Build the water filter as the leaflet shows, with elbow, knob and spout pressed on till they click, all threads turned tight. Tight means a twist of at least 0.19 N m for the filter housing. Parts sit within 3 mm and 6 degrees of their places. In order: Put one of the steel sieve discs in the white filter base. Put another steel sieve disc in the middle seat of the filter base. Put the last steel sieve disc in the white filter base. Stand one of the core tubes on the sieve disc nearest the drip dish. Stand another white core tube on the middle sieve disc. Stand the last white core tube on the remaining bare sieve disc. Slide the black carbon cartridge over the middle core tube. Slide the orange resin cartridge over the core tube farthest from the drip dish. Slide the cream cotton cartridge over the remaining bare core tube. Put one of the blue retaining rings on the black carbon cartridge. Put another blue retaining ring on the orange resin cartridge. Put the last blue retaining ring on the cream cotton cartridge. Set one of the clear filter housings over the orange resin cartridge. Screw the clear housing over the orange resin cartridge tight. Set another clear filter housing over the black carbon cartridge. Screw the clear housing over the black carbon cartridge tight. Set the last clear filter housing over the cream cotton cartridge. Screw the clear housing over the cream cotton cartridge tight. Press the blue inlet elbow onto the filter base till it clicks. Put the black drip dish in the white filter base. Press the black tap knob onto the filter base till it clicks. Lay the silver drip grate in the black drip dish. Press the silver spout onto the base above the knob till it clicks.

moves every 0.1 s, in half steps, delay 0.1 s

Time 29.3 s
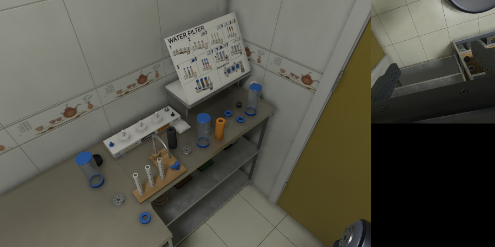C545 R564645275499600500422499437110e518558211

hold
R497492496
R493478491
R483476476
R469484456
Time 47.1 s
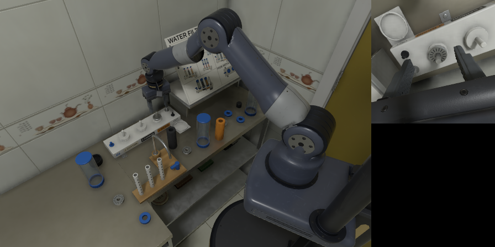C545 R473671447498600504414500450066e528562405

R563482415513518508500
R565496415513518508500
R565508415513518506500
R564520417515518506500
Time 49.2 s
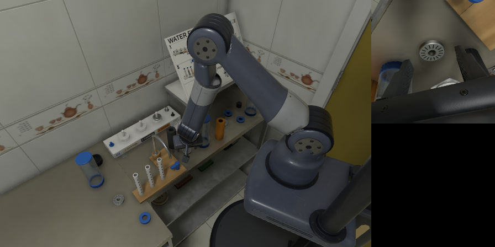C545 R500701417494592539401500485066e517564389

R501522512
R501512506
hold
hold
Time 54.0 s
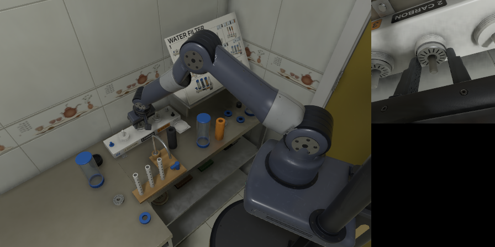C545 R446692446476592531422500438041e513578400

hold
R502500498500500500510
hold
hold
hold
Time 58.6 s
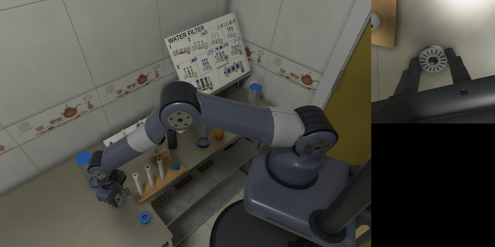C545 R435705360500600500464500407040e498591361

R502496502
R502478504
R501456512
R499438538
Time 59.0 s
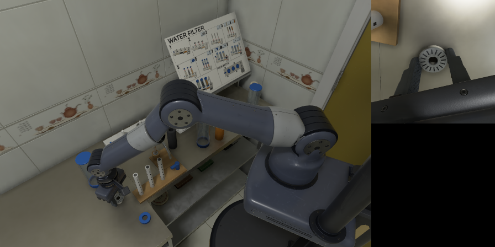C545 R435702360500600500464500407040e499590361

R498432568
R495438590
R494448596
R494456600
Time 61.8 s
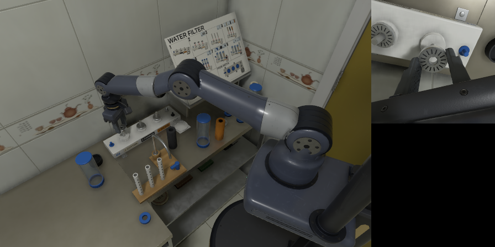C545 R430681431500600500464500407040e504598398

R504522498
R502522500
R502528500
R504536498
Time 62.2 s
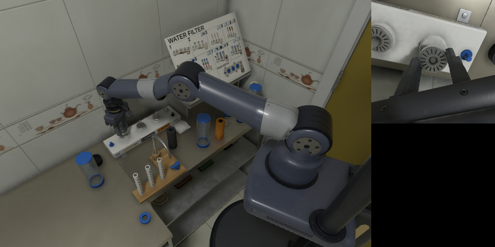C545 R430687430500600500464500407040e503600398

R504530498
R504522498
R504510498
hold
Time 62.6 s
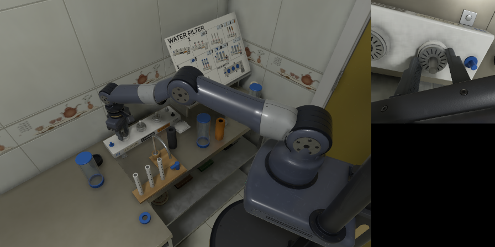C545 R430693430500600500464500407040e502604399

hold
R504500498500500500511
hold
hold
hold
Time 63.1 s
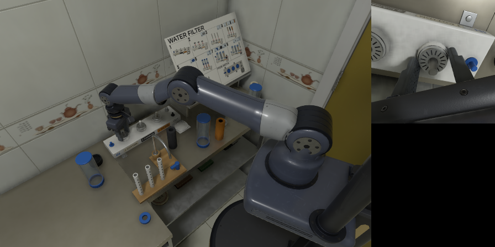C545 R430693430500600500464500407050e502604399

R502486500
R502466498
R508444483500494500500
R519430458500486500500
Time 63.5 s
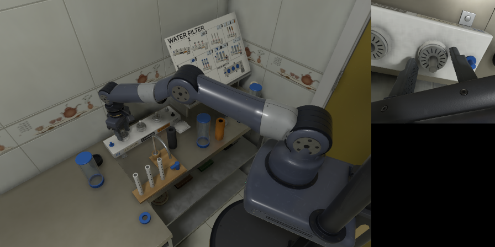C545 R430688430500600500464500407051e503598398

R528428433500480500491
R534440416500480500500
R537450408500480500500
R540456404500480500500
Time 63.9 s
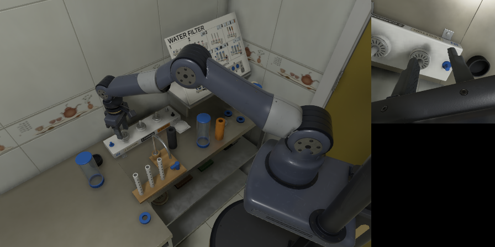C545 R436675414500600500478500402042e509576388

R542460400500478500500
R542466402500480498500
R542468400500480498500
R540472402498480500500
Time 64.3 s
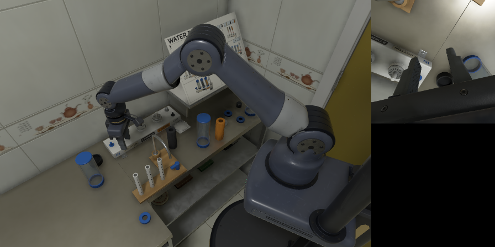C545 R444667395500600501492501400042e514564379

R542478400498480500500
R542486402500480500500
R536500416500482500500
R525518441498486500500
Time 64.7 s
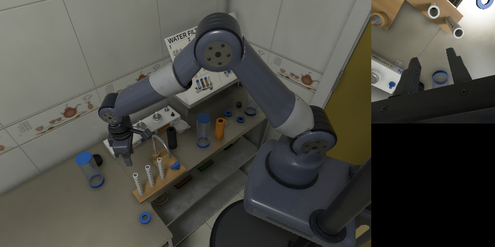C545 R454663371499600501509501400042e522554365

R514524469498492500500
R507518489500496500500
R504510498500498500500
hold
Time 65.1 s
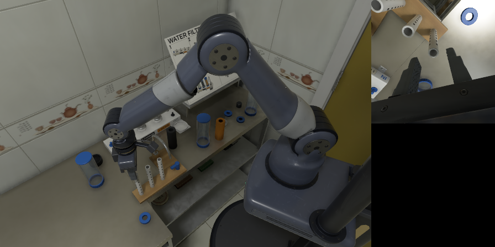C545 R456668365500600501515501401042e521555363

R502500502
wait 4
R502498502
hold
hold
hold
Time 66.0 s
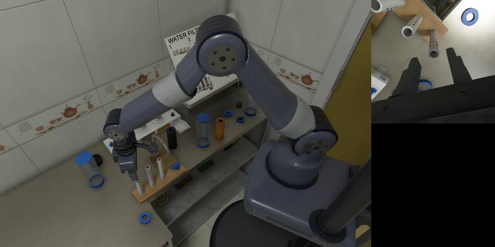C545 R456668365500600500515500401042e520555364

R502514500
R504530500
R504540500
R502544500
R502538500
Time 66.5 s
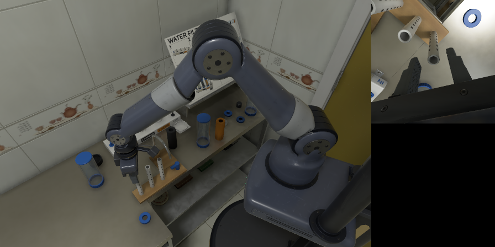C545 R456674365500600500515500401042e518558364

R504526500
R504512500
hold
hold
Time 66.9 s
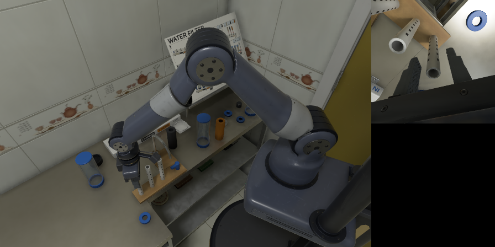C545 R456680365500600500515500401042e515561364

R502498502500500500465
hold
hold
hold
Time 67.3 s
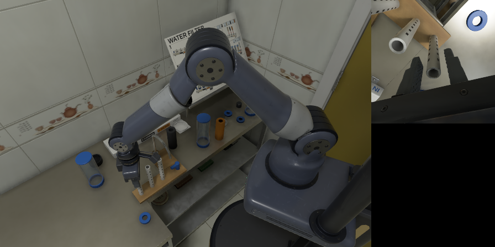C545 R456680365500600500515500401027e515561364

hold
hold
R502488500
R502472500
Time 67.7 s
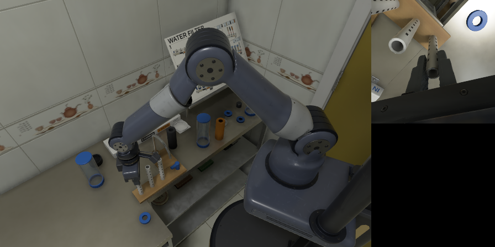C545 R456680365500600500515500401017e515561364

R502454502
R502440504
R493432521
R482434550
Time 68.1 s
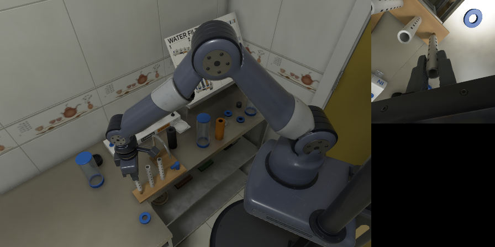C545 R456669366500600500515500401017e520555365

R471442575
R465456588
R462466594
R464472596
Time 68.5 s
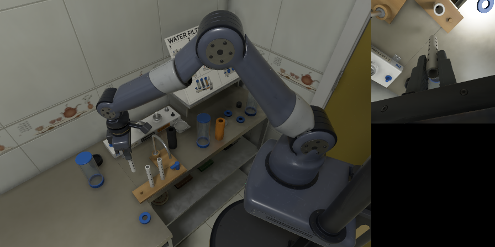C545 R449658382500600500515500401017e520556373

R464476598
R462480598
R462484600
R462488600
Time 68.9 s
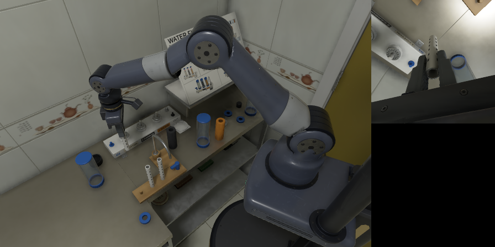C545 R441654401500600500515500401017e516562381

R464496596
R466506595
R472514577
R481520554
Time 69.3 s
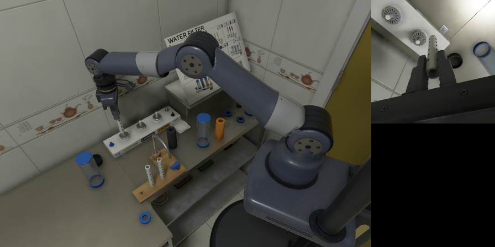C545 R432654424500600500515500401017e508581394

R490520531
R498516516
R501510508
R502504502
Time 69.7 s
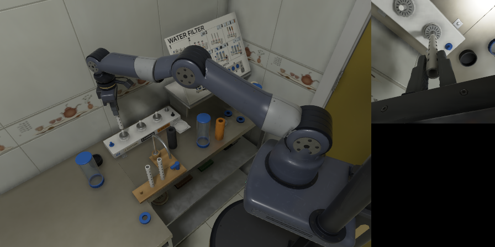C545 R430658431500600500515500401017e507588397

R502502500
hold
hold
hold
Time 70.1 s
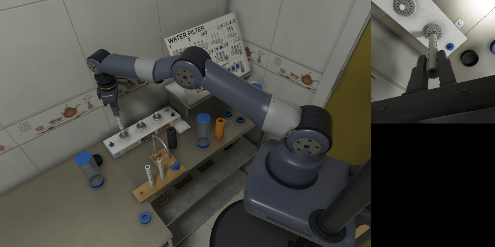C545 R430658431500600500515500401017e507588397

hold
hold
R502498498
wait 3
R504508498
R504518497
R502520498
R502518500
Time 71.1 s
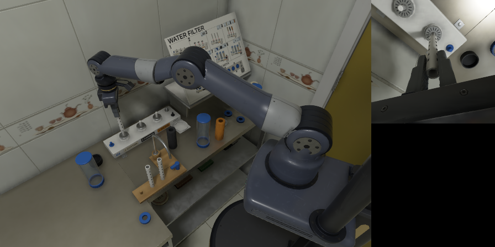C545 R430661430500600500515500401017e506588397

R502522500
R502526500
R502522500
R504516500
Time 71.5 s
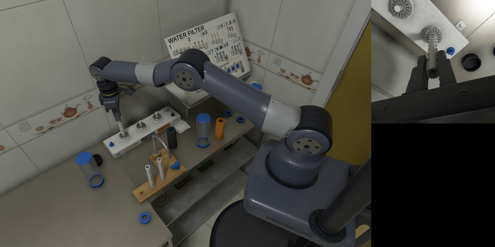C545 R430667430500600500515500401017e506590397

hold
hold
R502498498500500498500
hold
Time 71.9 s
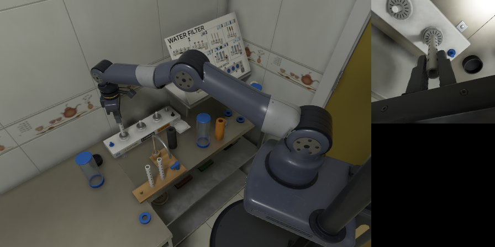C545 R430668430500600500515500401017e505591397

hold
R504498500500500500510
hold
hold
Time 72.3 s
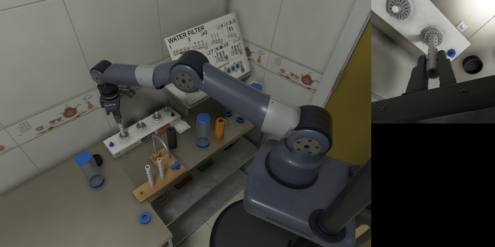C545 R430668430500600500515500401024e505591397

hold
R502496500
R502478500
R502458500
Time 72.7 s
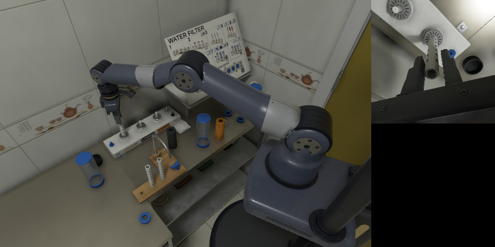C545 R430668430500600500515500401027e506590397

R502448498
R505446495
R516446472
R529450447500500500515
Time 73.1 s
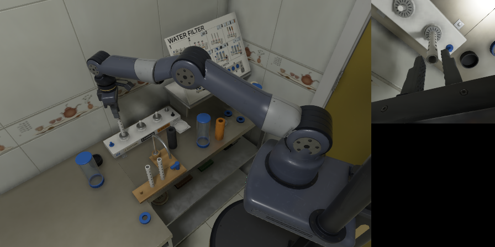C545 R430657429500600500515500401027e508583395

R543466425
R555484412
R559498411498500500500
R561506409
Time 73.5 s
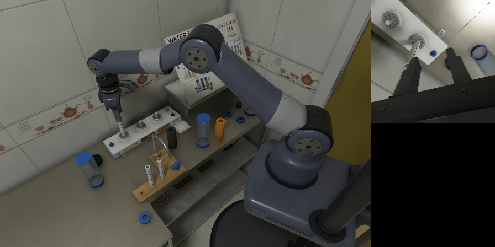C545 R438651415500600501515501401042e514567388

R561512409
R561514409
R561520409
R559524413
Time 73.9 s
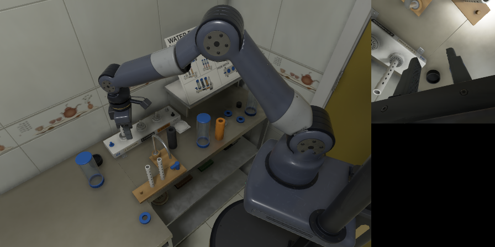C545 R453654392500600500515500401042e525552375

R556532418
R551540426
R537542448
R521540472
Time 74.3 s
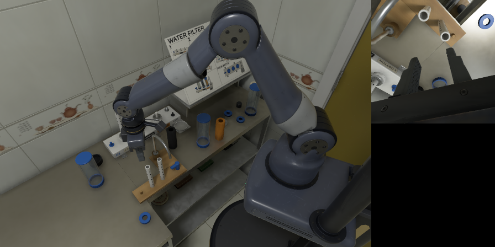C545 R463661376500600500515500401042e527549369

R511530489
R504516497
hold
R502500500
